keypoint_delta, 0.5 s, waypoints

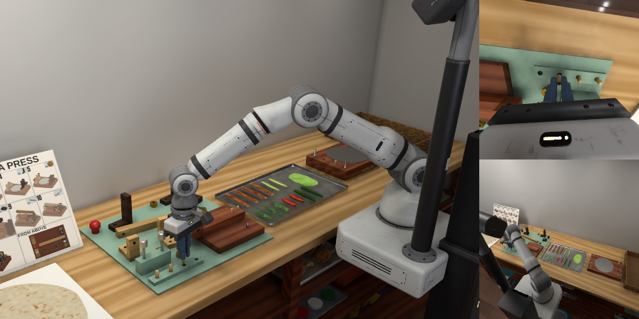R -123 832 1256, 0 100 0, -57 0 -82, 9. Base. Camera 890, 2 40 92, 100 -4 0

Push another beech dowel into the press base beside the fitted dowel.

R554454581495500493505500507 B500500500
